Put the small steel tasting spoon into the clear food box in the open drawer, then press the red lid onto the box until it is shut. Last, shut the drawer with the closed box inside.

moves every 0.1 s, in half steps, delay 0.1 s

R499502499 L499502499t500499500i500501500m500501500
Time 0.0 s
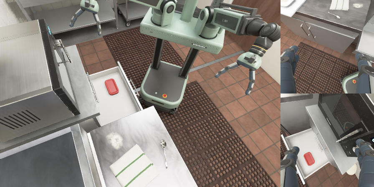C559 R428641436472578444405470505126t500425646i512574647m488574647e465604479 L610645353460575447428509568126t500575645i512426647m488426647e631610408

L480508489500498500500t500488500i500512500m500512500
L453518471497494500500i500512500m500512500
R499502496 L420530447494490503500t500490500i500511500m500511500
L392540431492486503500t500493500i500511500m500511500
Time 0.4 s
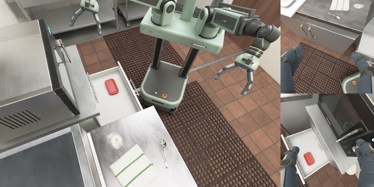C559 R427641436472578444405469505126t500425646i512574647m488574647e465604479 L607647351461575446427510567110t500564646i512437647m488437647e629611407

R499502496 L374546420492484503500t500494500i500511500m500511500
L366550414492484506500t500494500i500511500m500511500
L360554411492484506500t500494500i500511500m500511500
L357554411493486507500t500493500i500511500m500511500
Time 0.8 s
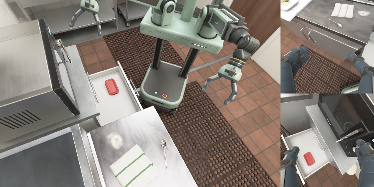C559 R427641436472578444405469505126t500425646i512574647m488574647e465604479 L588654339464572440421511560089t500557646i512450647m488450647e614617400

R497502500 L356554413496488507500t500492500i500509500m500509500
L357556411499488507500t500491500i500505500m500505500
L360556411502490507500t500491500i500503500m500503500
L363556411504490507500t500500499i500501500m500501500
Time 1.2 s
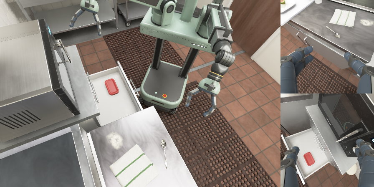C559 R427641436472578444405469505126t500425646i512574647m488574647e465604479 L566662325466569436417509554070t500547646i512460647m488460647e596624389

L369552414506492508500t500496499i500507499m500507499
L379550418507492507500t500496500i500501500m500501500
L392544428506494506500t500495500
L406538436506494506500
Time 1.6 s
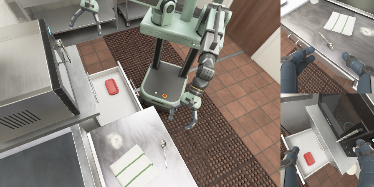C559 R427641436472578444405469505126t500425646i512574647m488574647e465605479 L546670312466570437414504551062t500542646i512463647m488463647e578630375

L420532447
R500500497 L434528456504496504500
L453520468
hold
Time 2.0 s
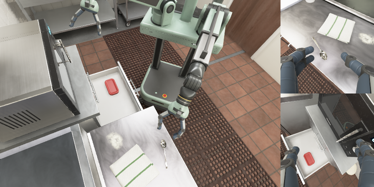C559 R427641436472578444405469505126t500425646i512574647m488574647e465604479 L534675304466571438412501548062t500541645i512462647m488462647e566633365

hold
R499502499
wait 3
L499502499
L499504496
hold
hold
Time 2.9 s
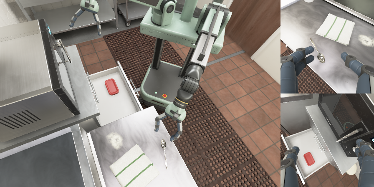C559 R427641436472578444405469505126t500425646i512574647m488574647e465604479 L532676302466571438412500548062t500541645i512462647m488462647e563634362

hold
hold
L489526494
L480552492
L472574489
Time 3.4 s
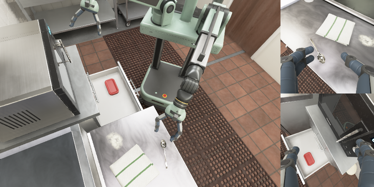C559 R427641436472578444405469505126t500425646i512574647m488574647e465604479 L531677302466571438412500548062t500541645i512462647m488462647e563635362

L470584488
L474582489
L483574492
L489560494
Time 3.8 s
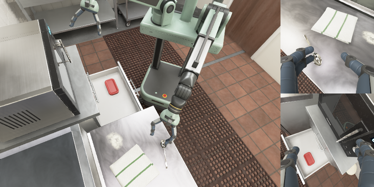C559 R427641436472578444405469505126t500425646i512574647m488574647e465604479 L527688300466571438412500548062t500541645i512462647m488462647e559645360

L493546499
L489530511
L483518528
L475508546
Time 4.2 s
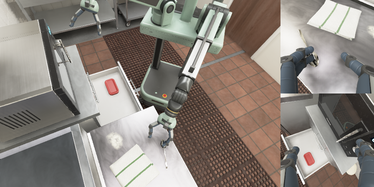C559 R427641436472578444405469505126t500425646i512574647m488574647e465604479 L526696300466571438412500548062t500541645i512462647m488462647e558652360

L468502558
L464502568
L461502571
L460502573
